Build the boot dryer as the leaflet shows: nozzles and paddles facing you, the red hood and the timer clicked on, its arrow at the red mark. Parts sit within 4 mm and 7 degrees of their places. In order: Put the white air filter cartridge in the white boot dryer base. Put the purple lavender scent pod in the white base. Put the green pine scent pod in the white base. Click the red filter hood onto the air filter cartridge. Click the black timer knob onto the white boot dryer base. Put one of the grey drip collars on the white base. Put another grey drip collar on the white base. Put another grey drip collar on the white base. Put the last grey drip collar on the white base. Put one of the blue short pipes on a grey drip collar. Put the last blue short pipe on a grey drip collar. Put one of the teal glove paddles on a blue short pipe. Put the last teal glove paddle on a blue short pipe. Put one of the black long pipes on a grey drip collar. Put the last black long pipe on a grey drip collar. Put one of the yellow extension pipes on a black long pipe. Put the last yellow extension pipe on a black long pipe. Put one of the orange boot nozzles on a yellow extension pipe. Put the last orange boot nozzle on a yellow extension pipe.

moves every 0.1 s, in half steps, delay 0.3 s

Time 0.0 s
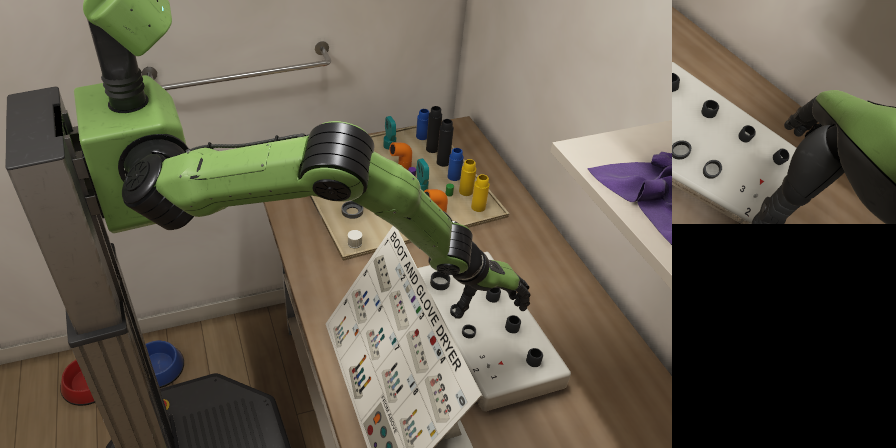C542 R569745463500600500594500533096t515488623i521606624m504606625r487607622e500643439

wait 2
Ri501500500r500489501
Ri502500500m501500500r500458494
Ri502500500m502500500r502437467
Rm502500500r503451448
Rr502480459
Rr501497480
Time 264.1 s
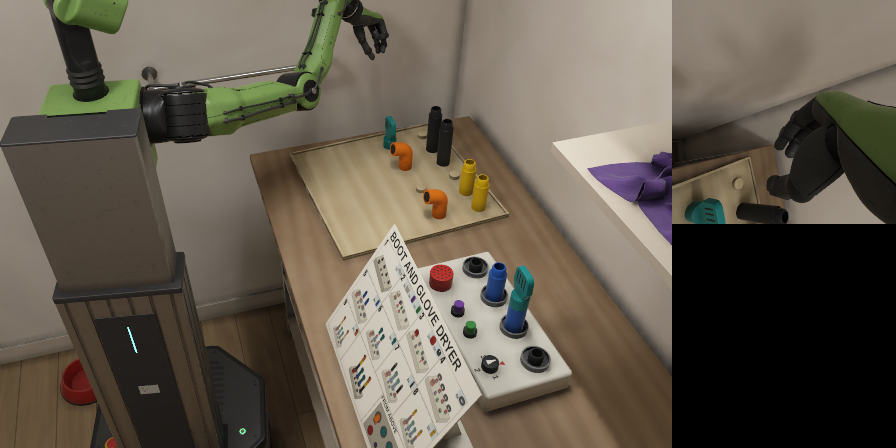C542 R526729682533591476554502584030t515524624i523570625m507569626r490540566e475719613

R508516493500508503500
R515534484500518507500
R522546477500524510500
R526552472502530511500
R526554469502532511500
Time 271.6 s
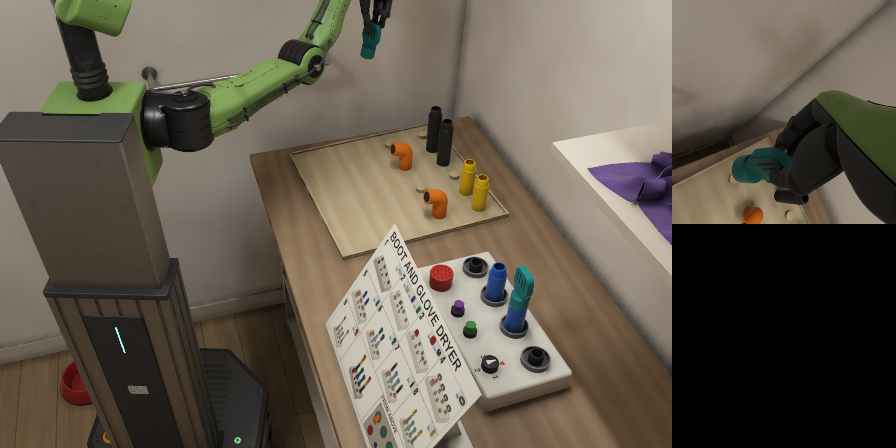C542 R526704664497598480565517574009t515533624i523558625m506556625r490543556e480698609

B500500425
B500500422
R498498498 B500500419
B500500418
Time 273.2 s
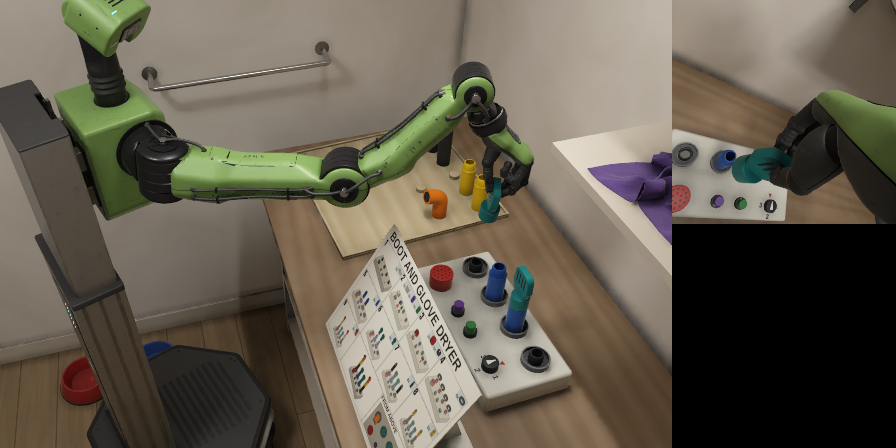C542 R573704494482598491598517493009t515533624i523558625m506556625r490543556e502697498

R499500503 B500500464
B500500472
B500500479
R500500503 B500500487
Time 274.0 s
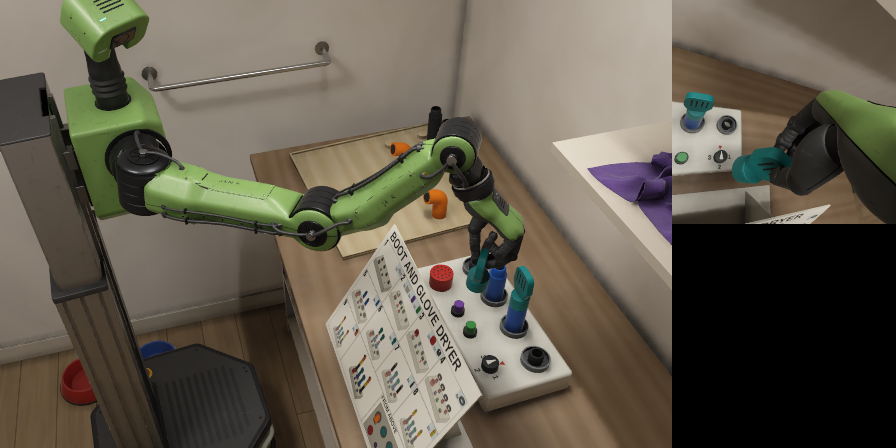C542 R561704452481598495594517472009t515533624i523558625m506556625r490543556e492698471

hold
hold
R498480517503494500500
R497462538506488501500
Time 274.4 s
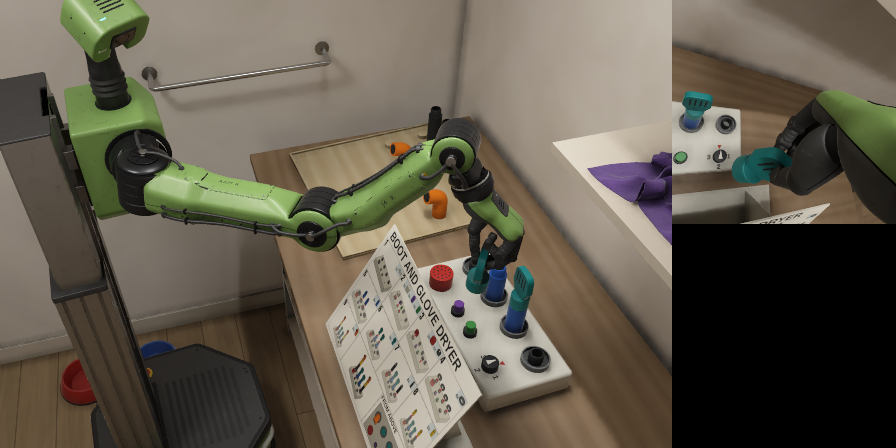C542 R561704452481598495594517471009t514533624i523558625m506556626r490543556e491698471

R499452560506480501500
R505454573503474500500
R517470581499470498500
R529492584496468498500m498486493
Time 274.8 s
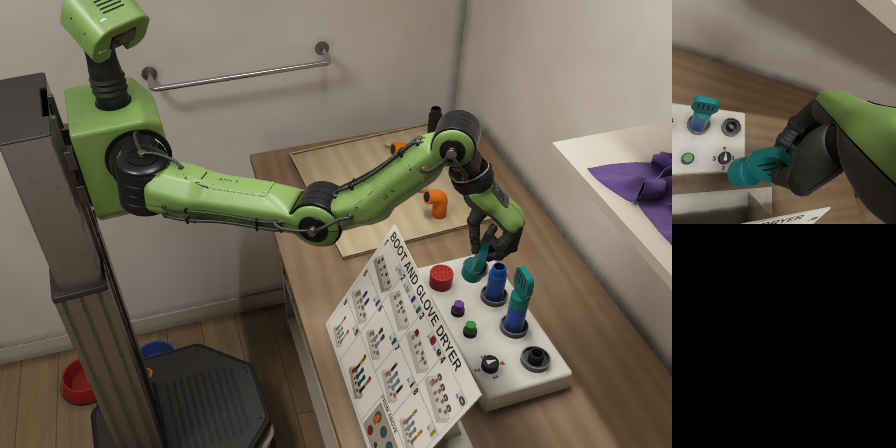C542 R560700456481598496595518476008t514534624i524558625m507557626r490543556e492695473

R538518582493468498500
R543538579489470496500
R545556572488474494500
R544566564491476495500t503522492i498488496
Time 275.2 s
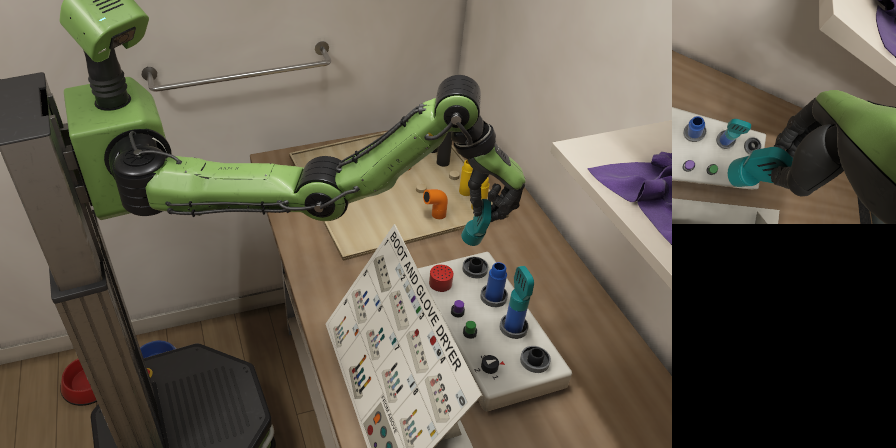C542 R564694473483598492598517497008t514534624i524558625m507557626r490543556e494689483

R541572557491480495500
R536578551491482495500
R532580546491482495500
R530582543492484493500t504523491
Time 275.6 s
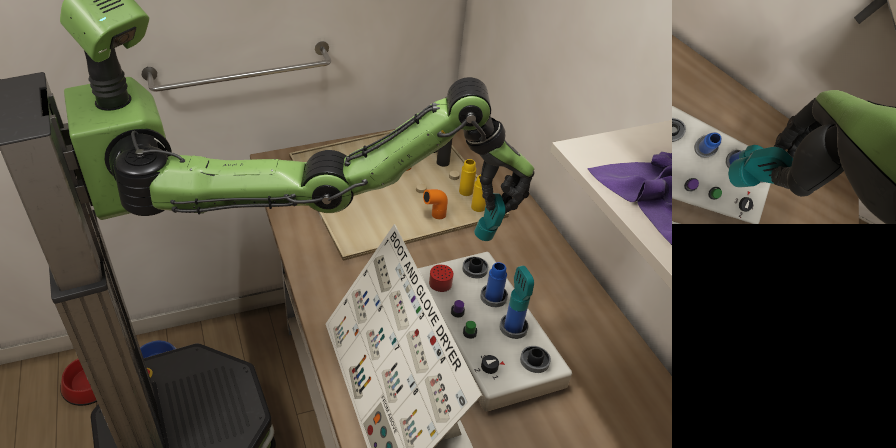C542 R573705488488597481597515517008t513534624i524558625m505557626r490543556e495694492

R523578535493488495500
R517568527495490497500
R511552520496492498500
R506538513497496497500
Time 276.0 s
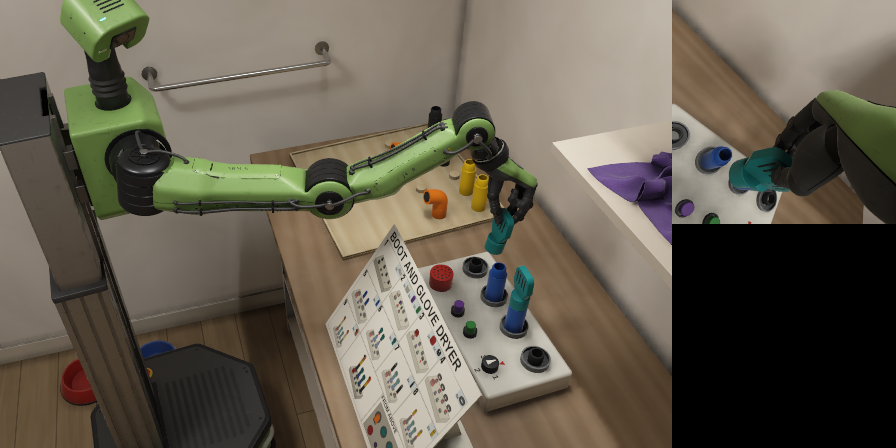C542 R581723498495596473595513529008t513534624i524557625m505557626r490543556e495703498

R503520507
hold
hold
hold
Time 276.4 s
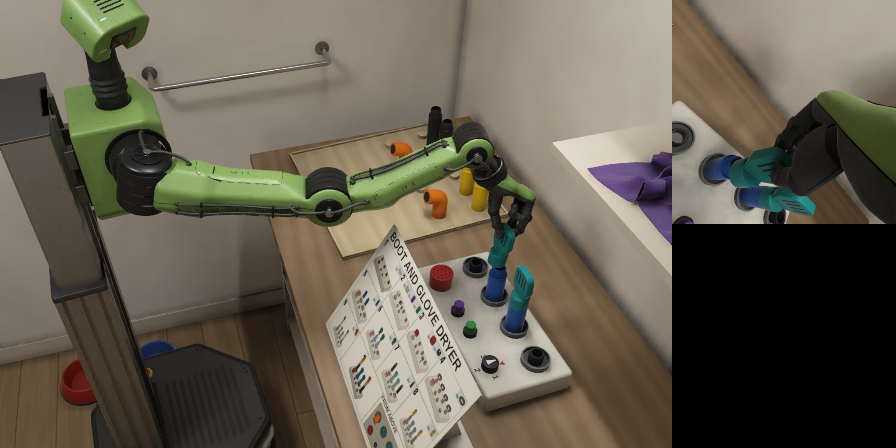C542 R583736502499595469593512534008t514534624i524557625m505557626r490543556e494710500

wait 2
R499500498
hold
Rt504523491m500486492
Ri497487494
hold
Ri497488495m499487494
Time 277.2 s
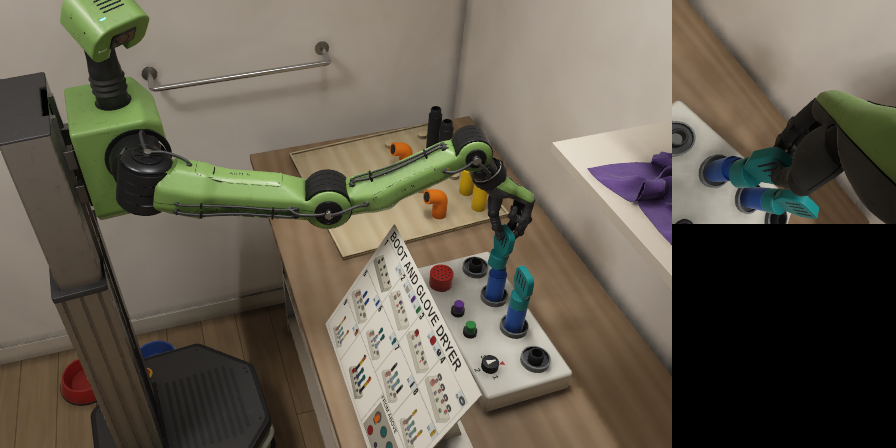C542 R584736503499595469593512534008t514534624i524557625m505557626r490543556e494710500

R500502503501502494500
R498504504501504489500
R497506503503506487500
R497504503503506487500
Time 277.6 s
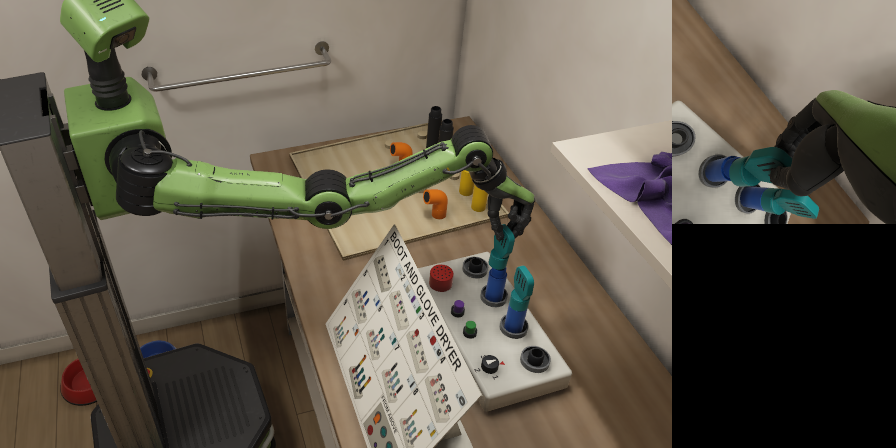C542 R584736503499595469593512534008t515533624i523557625m507556626r490543556e494710500

R497506503
R498510501i499489496
R500512500
R500514500
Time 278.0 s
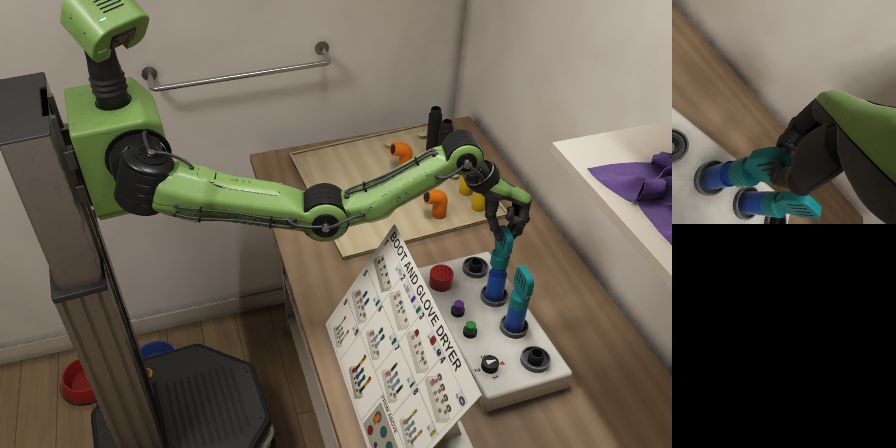C542 R584737503507595471595503530008t515533624i522557625m508557626r490543556e492719499

hold
hold
hold
R498512501500502500500t503530487i498485494m497484491
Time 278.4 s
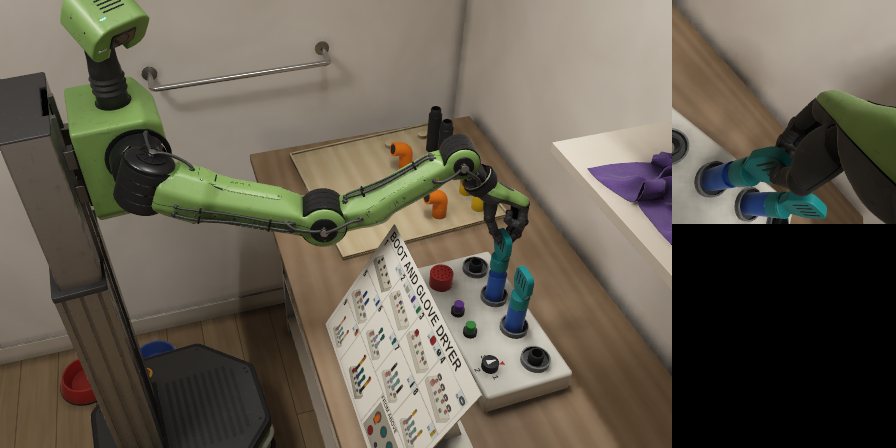C542 R583740503507595470595502530008t515534624i523557625m508557626r490543556e492721499

R499524498t504531486i498484493m497483490
R500530497
R500530497m499482490
R499530498
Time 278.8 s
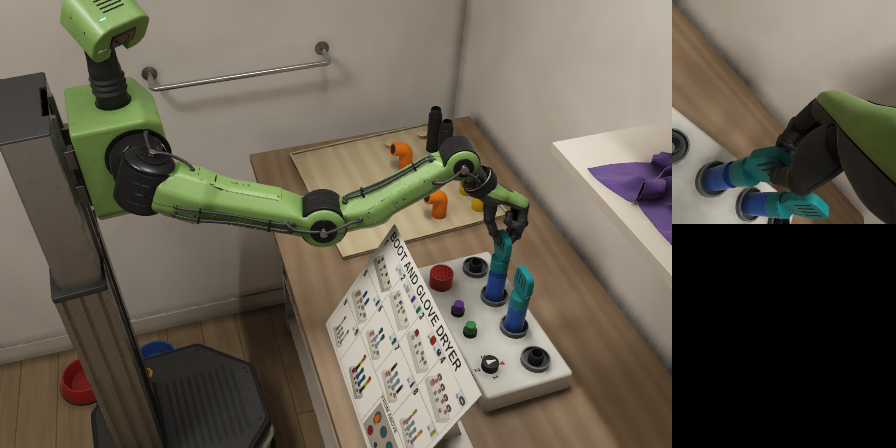C542 R583741503507595471596502529008t515534624i523557625m508557626r490543556e491722499

R497538500t504532485m501481489
R500540500
R502536499m501483491
R500516500499500506500
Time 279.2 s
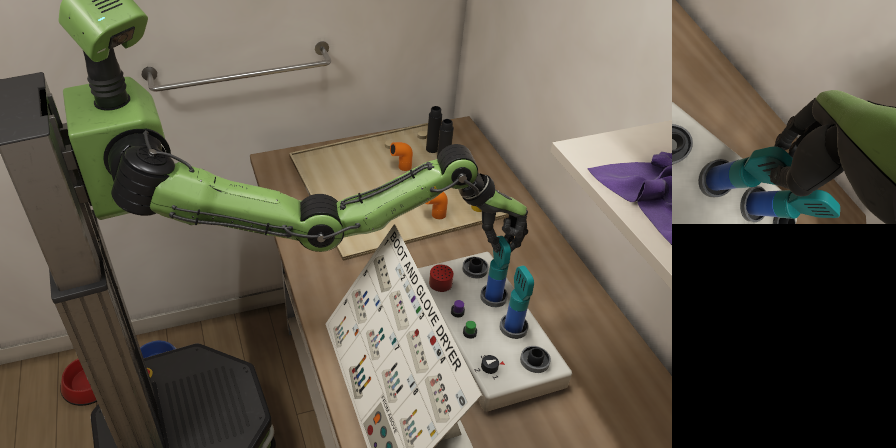C542 R583745503508595470596501529008t514534624i524557625m504556625r490543556e490724498

R501498502
R503496500
hold
hold
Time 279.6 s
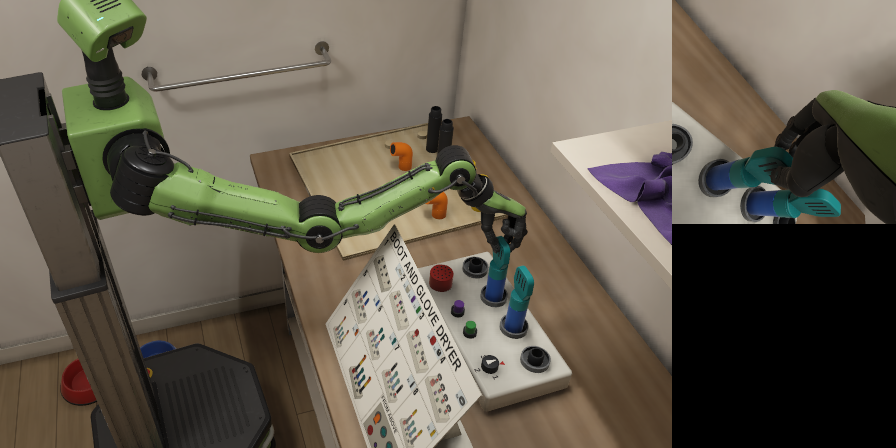C542 R583745503508595470596501528008t514533624i524556625m504556625r490543556e490725498

hold
R501498502
hold
hold
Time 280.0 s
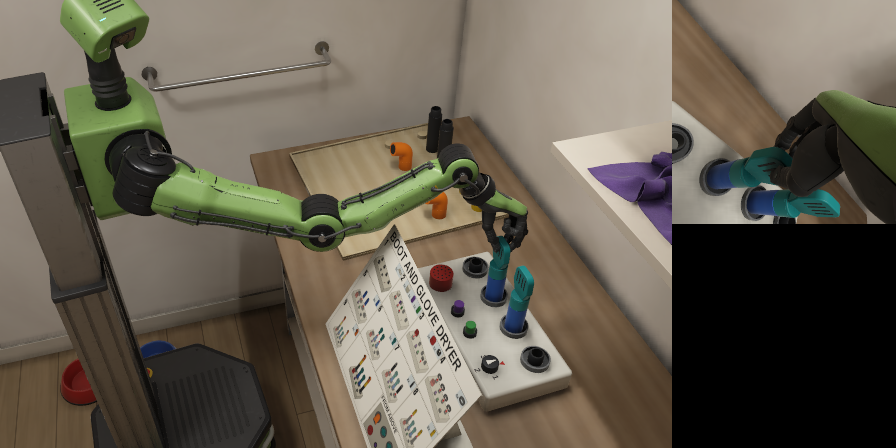C542 R583745503507595470596502529008t514533624i524556625m503556625r490543556e491724499

hold
Rt502517494i498492497m501491496
Rt499500500i500499500m500499500
Rt500499500i500501500m500501500
Rt500498500i500503500m499503500
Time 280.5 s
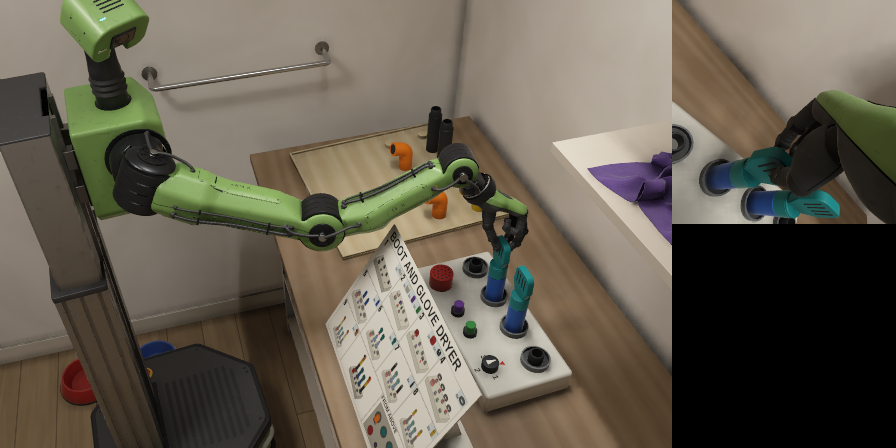C542 R583744503507595470596502529008t514533624i524556625m503556625r490543556e491724499

Rt500498500i500504500m499504500
Rt500494500i500508500m500509500r500499502
Rt501496500m502508500r500499505
Rt501498500r500499505
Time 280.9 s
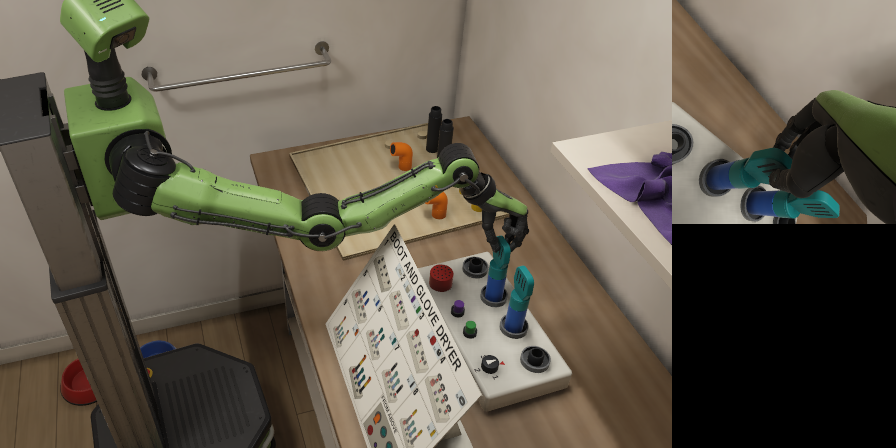C542 R583744503507595470596502529013t514530624i524558625m503558626r490543556e491724499

Rm502502500r500499506
Rt500501500r500499505
R500486500500498500500m501500500r500499504
R500460500
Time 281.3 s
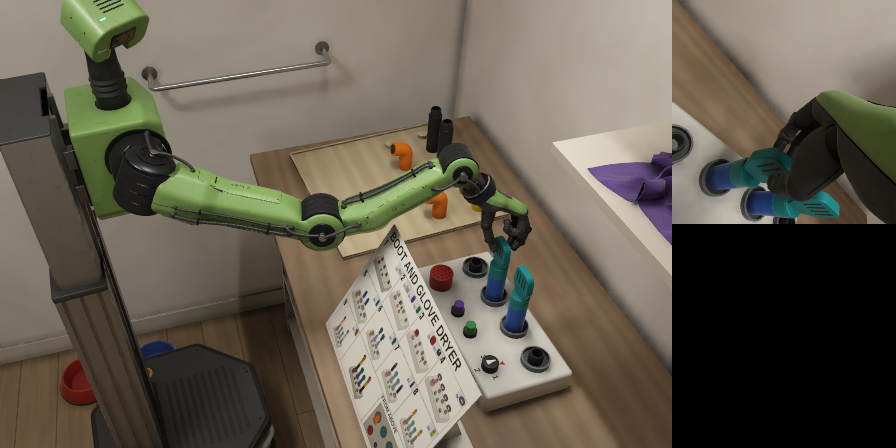C542 R583744503507595470596502529025t515526624i524566625m504566626r490542560e491724499

R501444492502500499500
R505440478502506496500r500500501
R509444457505512493500t500491500i500509500m500508500
R513448436508520491500t500485500i500515500m500514500
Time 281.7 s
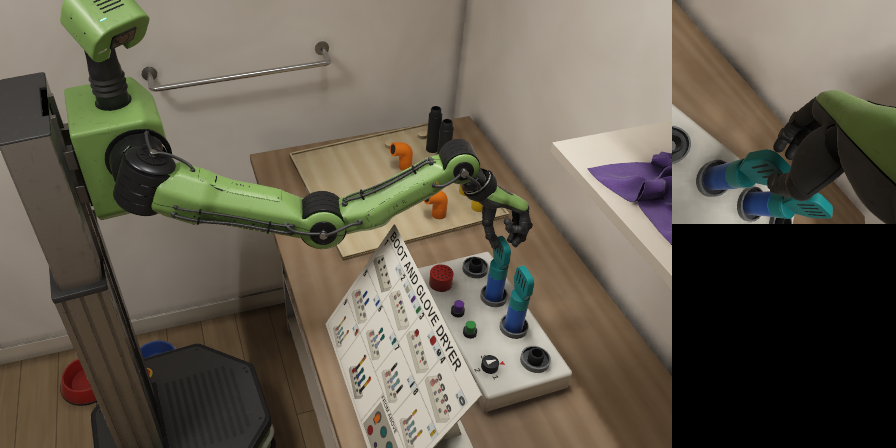C542 R584740503507595470596502529025t515527624i524566625m506567626r490540565e492721499

R513458433510522490500
R509470441507520489500t500493500
R504482461505514493500
R502492483
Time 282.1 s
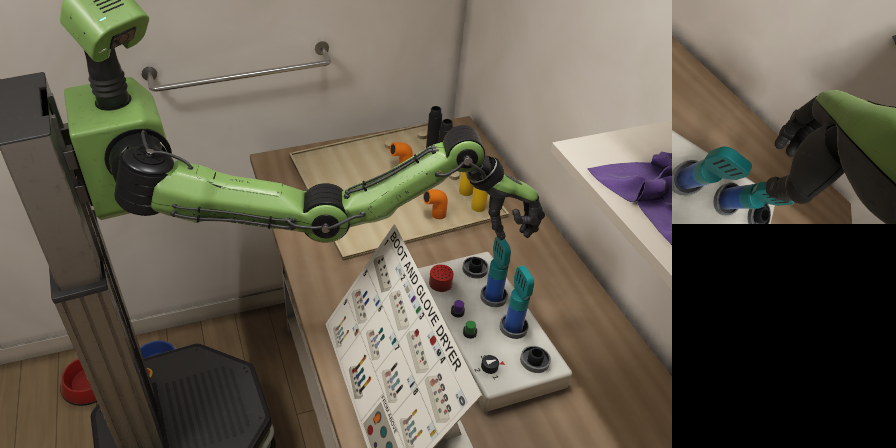C542 R585728494509596473598497521040t515519624i524575625m506574626r490540566e493715495

hold
hold
hold
hold
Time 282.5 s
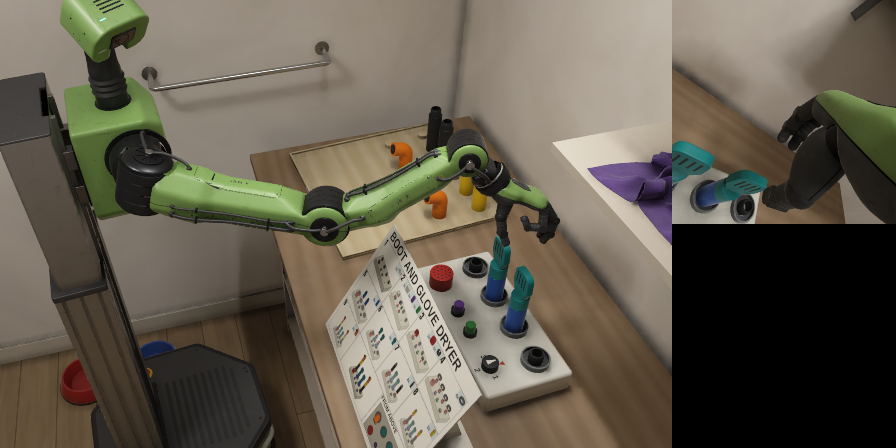C542 R587723486511596476599491510054t515512624i524581625m506581626r490540566e494712490

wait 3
B500500502
B500500509
B500500520
R501500504 B500500532
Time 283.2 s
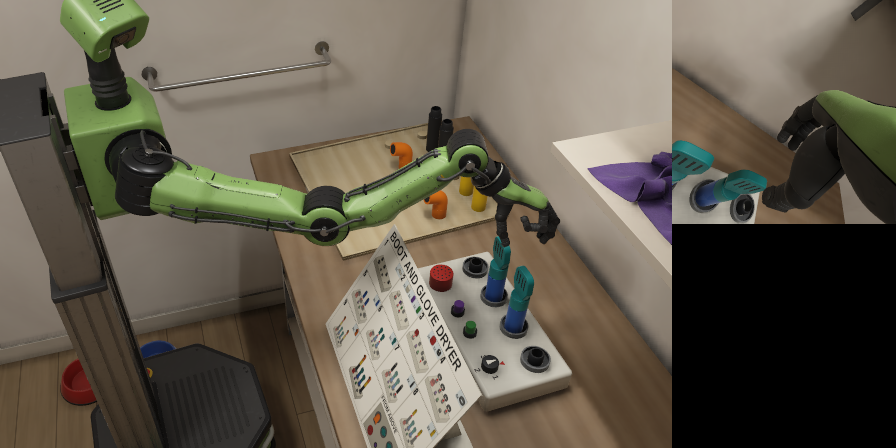C542 R587724486511596476599491510054t515512624i524581625m506581626r490540566e494712490

B500500542
B500500551
R499500503 B500500558
B500500565
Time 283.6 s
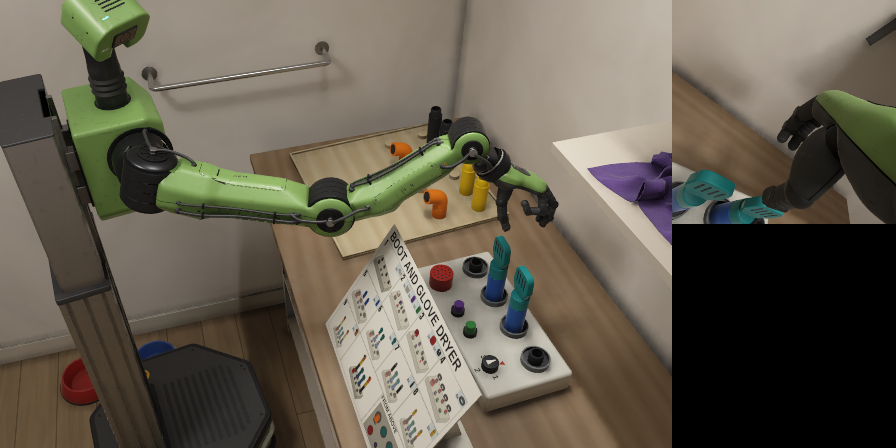C542 R590724501513596477598491517054t515512624i524581625m506581626r490540566e496712497

B500500570
R499500503 B500500575
B500500577
B500500579
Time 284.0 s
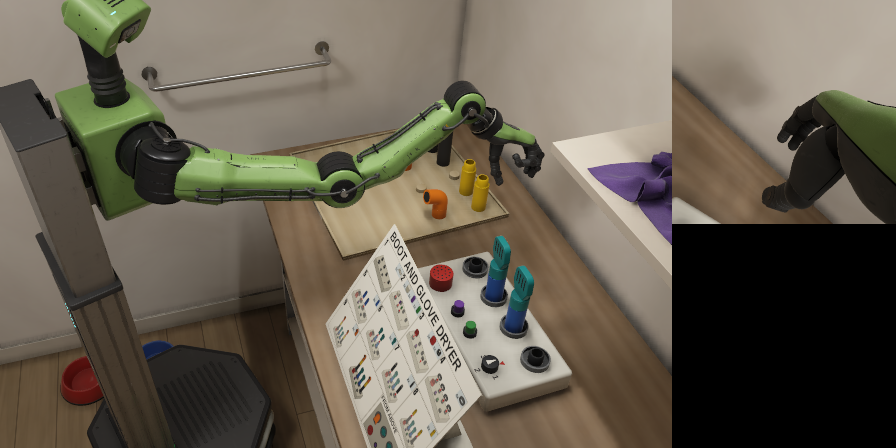C542 R592724540517596480593491535054t515512624i524581625m506581626r490540566e500712518

B500500578
B500500577
B500500574
B500500569
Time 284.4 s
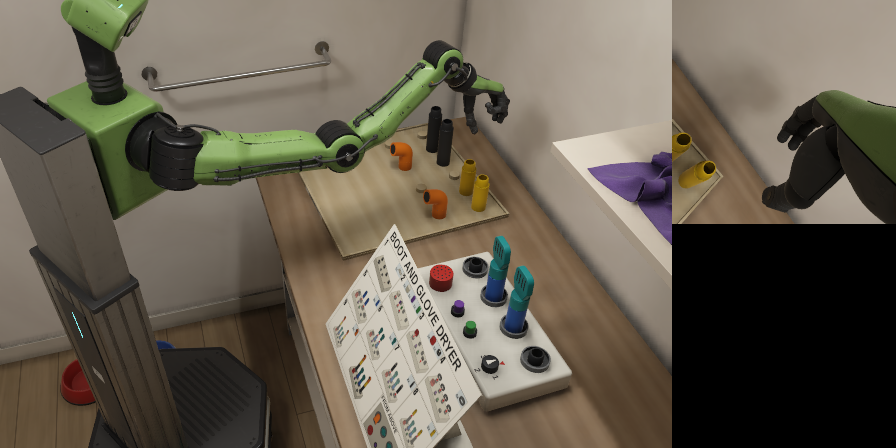C542 R584724590521596484582491556054t515512624i524581625m506581626r490540566e500712546

B500500562
B500500555
B500500547
R500498498 B500500537
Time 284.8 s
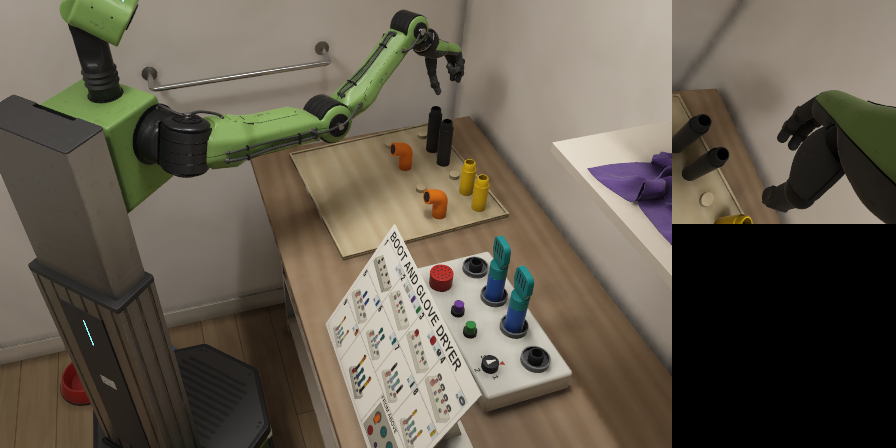C542 R566724634524596489568491573054t515512624i524581625m506581626r490540566e493712573

B500500527
R502500498 B500500517
R502500498 B500500507
R502498498
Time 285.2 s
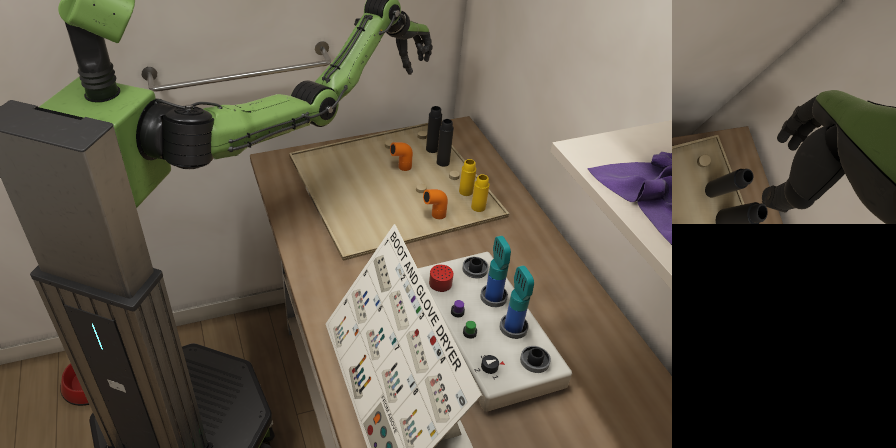C542 R550724657525596492558491581054t515512624i524581625m506581626r490540566e486713589

hold
hold
hold
hold
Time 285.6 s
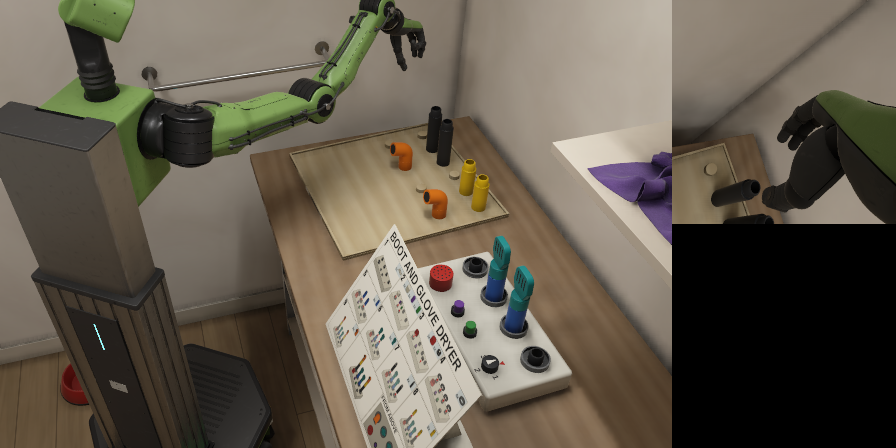C542 R548724660526596493556491582054t515512624i524581625m506581626r490540566e484713592

R519516487502506500500
R539536475504514501500
R558550462506520499500
R568556456508524500500
R569562450508524500500
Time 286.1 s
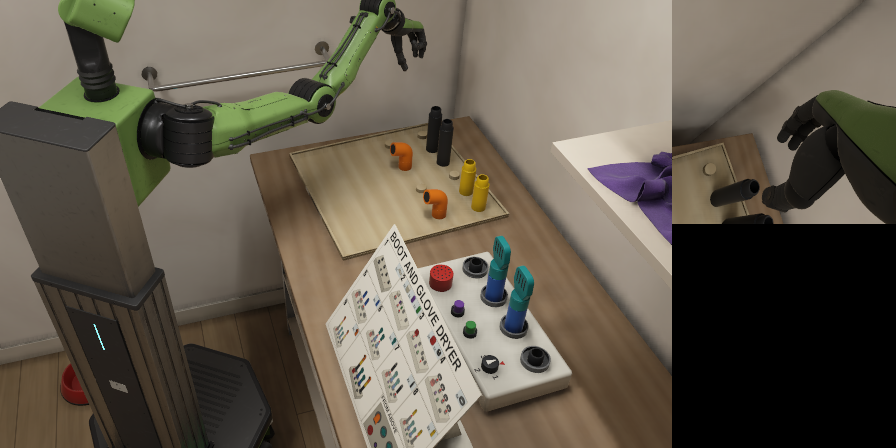C542 R550725659526596493558491581054t515512624i524581625m506581626r490540566e485713591

R565566449509524498500
R553566455509522498500
R540564463508518500500
R523554476504512499500
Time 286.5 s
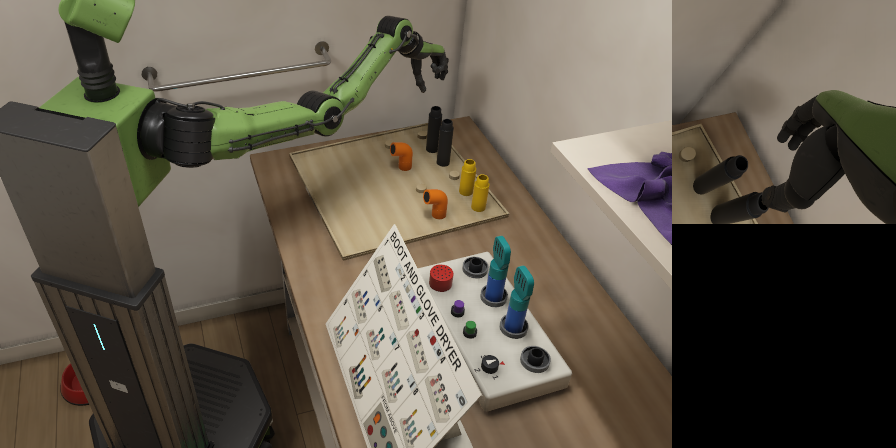C542 R564737650524597493571487570054t515512624i524581625m506581626r490540566e489718584

R511542488502506500500
R503522494
R500506498
hold
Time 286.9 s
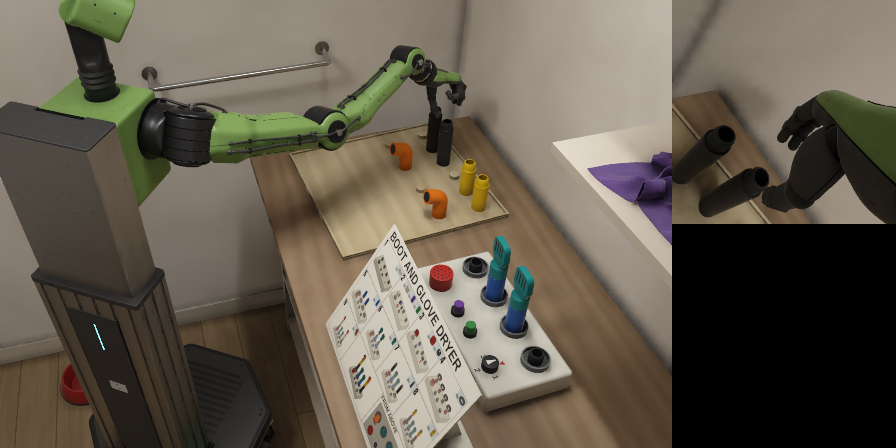C542 R573751642524597496579483559054t515512624i524581625m506581626r490540566e492723579

hold
hold
R498500502
R497498504
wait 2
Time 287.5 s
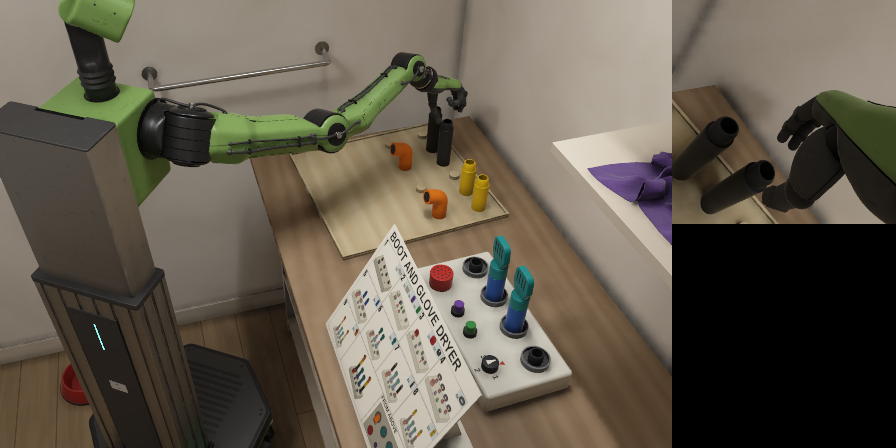C542 R573754642524597495580483558054t515512624i524581625m506581626r490540566e492724578

hold
R500518500
R500538500t500505500i500496500m500495500
R500550500t500506500i500495500m500494500
